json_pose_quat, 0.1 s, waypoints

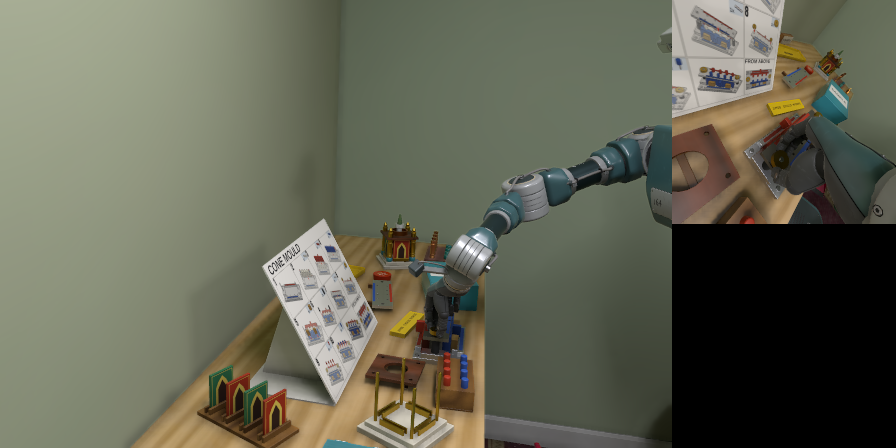R 597 45 81, 0 0 -100, 13 -99 0, 23, tips 15 29 124, 24 67 126, 6 67 125, -10 40 66, -21 39 59. Base. Camera 878 1292 617, -4 -97 -24, -100 3 3
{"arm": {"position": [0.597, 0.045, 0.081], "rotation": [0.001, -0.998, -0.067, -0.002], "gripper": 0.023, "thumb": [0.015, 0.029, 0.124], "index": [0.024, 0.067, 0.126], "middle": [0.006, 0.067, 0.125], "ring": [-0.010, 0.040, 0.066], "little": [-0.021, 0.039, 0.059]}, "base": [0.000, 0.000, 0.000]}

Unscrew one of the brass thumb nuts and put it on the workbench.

{"arm": {"position": [0.597, 0.046, 0.081], "rotation": [-0.001, -0.994, -0.112, -0.003], "gripper": 0.005, "thumb": [0.018, 0.060, 0.111], "index": [0.021, 0.048, 0.119], "middle": [0.005, 0.049, 0.118], "ring": [-0.010, 0.040, 0.061], "little": [-0.020, 0.039, 0.055]}}
